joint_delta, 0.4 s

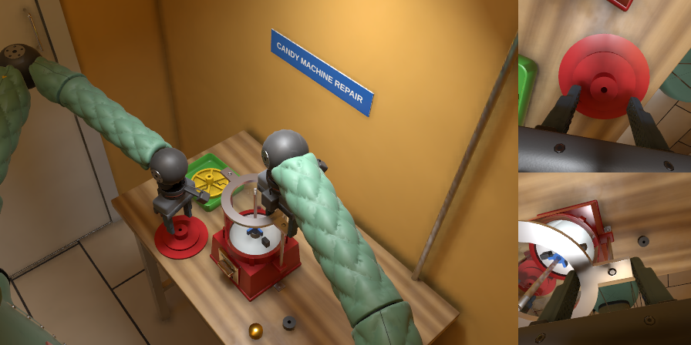R joints 106 40 -86 112 106 -98 -106, 669 -94 262, 0 0 -100, 0 -100 0, 63. L joints 109 53 -109 133 96 -80 3, 560 181 76, 0 0 -100, -96 -27 0, 58. Torso joints 440. Base. Camera 206 -578 1121, 44 53 -73, 77 -63 1

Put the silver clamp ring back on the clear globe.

R499503492504497511499488 L500500500500501500500500 B500500500
